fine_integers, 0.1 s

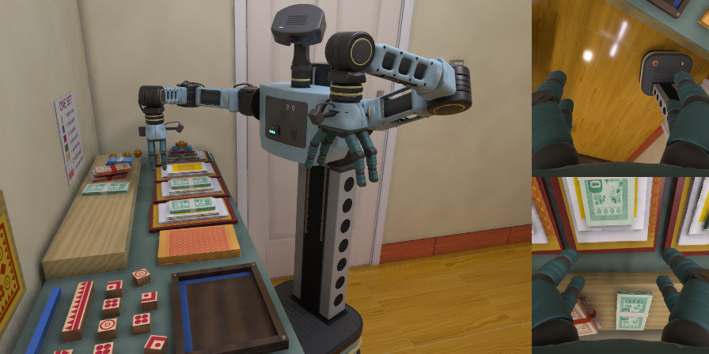R 428 -286 80, -1 0 -100, 43 90 0, 90, tips 19 -53 131, 19 53 131, -19 53 131, -19 -53 131. L 367 435 235, 0 0 -100, 0 -100 0, 112, tips 19 66 131, 19 -66 131, -19 -66 131, -19 66 131. Base. Camera 933 881 472, -60 -72 -34, -77 64 1
42827,-28581,7987,-6975,-30560,-19,8958,1865,-5310,13118,1857,5268,13116,-1857,5266,13133,-1857,-5265,13128,36746,43470,23524,31403,-3,-10,11170,1857,6608,13105,1857,-6614,13101,-1857,-6613,13101,-1857,6611,13103,0,0,0

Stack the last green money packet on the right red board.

49258,-30469,7937,-7393,-30541,0,9046,1864,-5347,13113,1857,5387,13103,-1857,5386,13120,-1857,-5346,13115,36735,43481,23512,31401,-2,-12,11170,1857,6608,13105,1857,-6614,13101,-1857,-6613,13101,-1857,6610,13103,9,20,1
